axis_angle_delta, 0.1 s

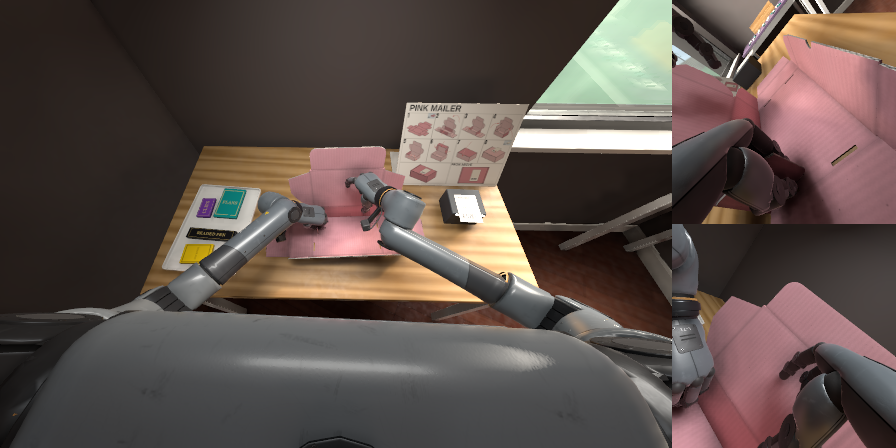R 526 -46 973, 30 16 -94, 82 46 35, 52, tips 17 0 123, 28 92 125, 6 44 75, -13 40 67. L 495 90 820, 20 1 -98, -17 98 -2, 0, tips 18 -40 123, 24 -53 124, 6 -52 123, -13 -50 120. Base. Head 3 61. Camera 110 2 1542, 48 2 -88, 4 -100 0

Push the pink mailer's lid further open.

right position: 4.6 0.2 -1.6; rotation: 0.01 0.60 -0.80 0.3; gripper: 5.3; thumb: 0.0 0.0 0.0; index: 0.0 0.2 0.0; middle: 0.0 0.0 0.0; ring: 0.0 0.0 0.0
left position: -0.4 0.3 -2.0; rotation: 0.58 0.79 -0.21 1.4; gripper: 0.0; thumb: 0.3 -2.8 -1.4; index: -0.1 1.7 -0.8; middle: 0.0 0.5 -0.2; ring: 0.0 0.3 -0.1
base: 0.0 0.0 0.0
